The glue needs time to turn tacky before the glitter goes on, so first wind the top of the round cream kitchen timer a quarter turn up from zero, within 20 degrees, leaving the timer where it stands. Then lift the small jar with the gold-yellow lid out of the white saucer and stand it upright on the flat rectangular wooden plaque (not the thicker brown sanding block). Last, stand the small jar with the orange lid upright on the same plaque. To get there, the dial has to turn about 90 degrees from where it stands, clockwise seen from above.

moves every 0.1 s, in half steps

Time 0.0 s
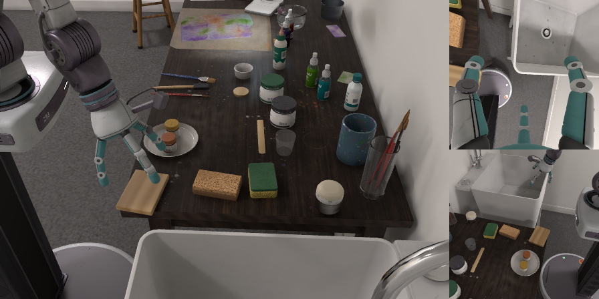C541 R463634390536590477457494410119t500431623i559534623m441534623e417533418

Rt500501500i501501499m501499500
Rt500504500i509505495m505497501
Rt500519505m519489505
Rt500529505m520488504
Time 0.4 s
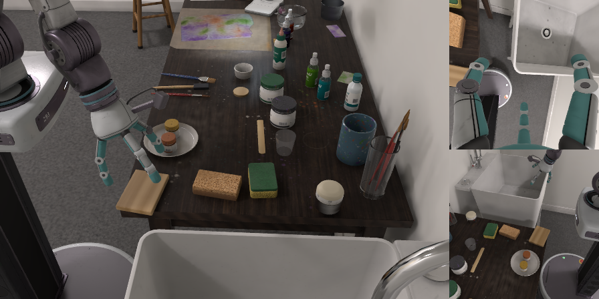C541 R463634390536590477457494410113t500443626i566538619m451528626e417533419

Rt500530504m520488503
Rt500531499m519489500
Rt500530496m516491499
Rt500530492m512493498
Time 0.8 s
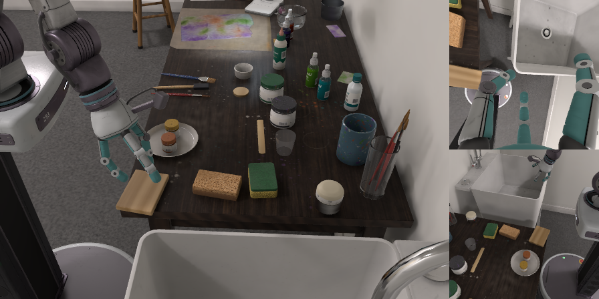C541 R463634390536590477457494410071t500482626i568539618m473516627e417533419

Rt500529487m508495497
Rt500523486m506497497
Rm504498497
hold
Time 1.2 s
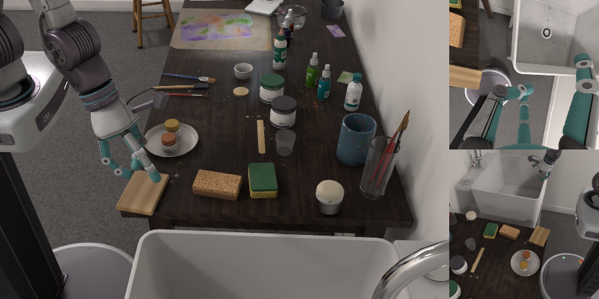C541 R463634390536590477457494410060t500509612i568539618m480511624e417533419

hold
R523500509496486499500
R550498518490472498500
R577498525486458497500t500500498
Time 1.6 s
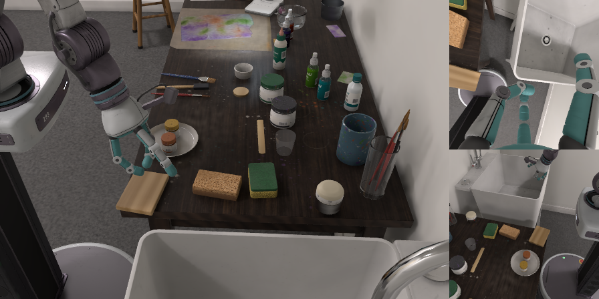C541 R470634392540589478469490405060t500510611i568539618m481511623e419534419

R594498532482450497500t500501497
R601496538480448496500t500501497
R604496541479448494500t500501497
R604496541477448491500
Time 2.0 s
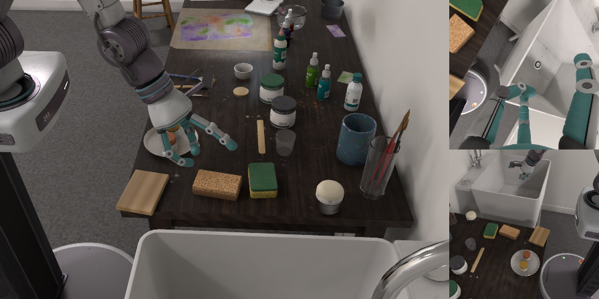C541 R491633399549585482505476403061t500511607i568539618m481511623e428538421

R606496541477450491500
R606496541477452491500
R606496541477454491500
R604496541477456491500
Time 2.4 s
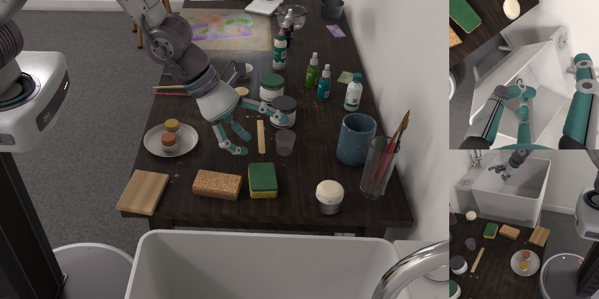C541 R513633407558580486535460415061t500512606i568539618m481511623e438546424

R604496541475458491500
R602496540476460489500t500500501
R603496538476462489500
R595496537478464490500
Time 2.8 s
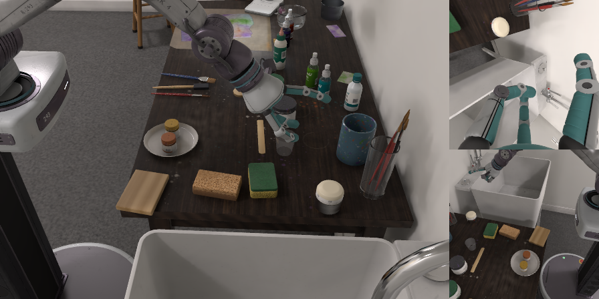C541 R533632414565575490552446434061t500512607i568539618m481511623e448556427

R583496533480470490500t500499501
R566496525483476491500
R551496520485482493500t500500499
R529496510491488496500t500501498
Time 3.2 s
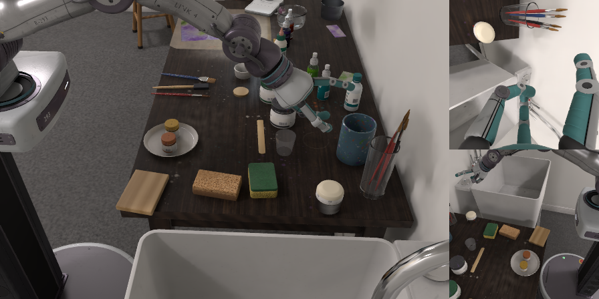C541 R549631420571570492560435453061t500511607i568539618m481511623e455567429

Rt500501498
R498498500500500498500
hold
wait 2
R498500498
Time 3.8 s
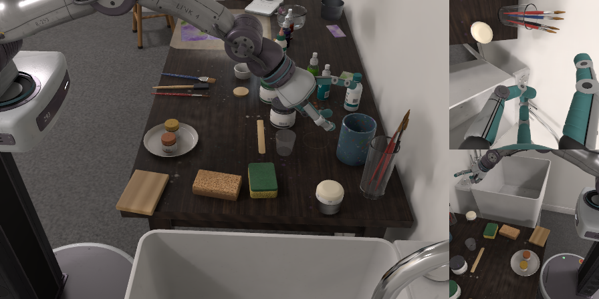C541 R549631420571570493559434454061t500512606i568539618m481511623e456568429

R498502498
R498508498t500500501e500512500
R498520498e500524500
R498532498e500536500
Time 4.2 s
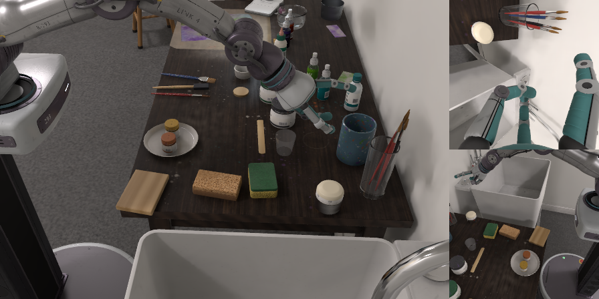C541 R549634420571570493559434454061t500512606i568539618m481511623e456571429

R498542498t500499501e500542500
R496550497t500499501e502548500
R496552497t500499502e502548500
R498546498t500500501e502546500
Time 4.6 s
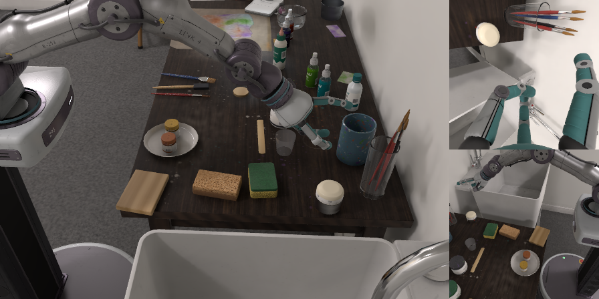C541 R549644420571570492559434454061t500511608i568539618m481511623e456580429

R498538500t500501498e500542500
R498542500e500544500
R496542497e500544500
R498540498t500500499e500544500
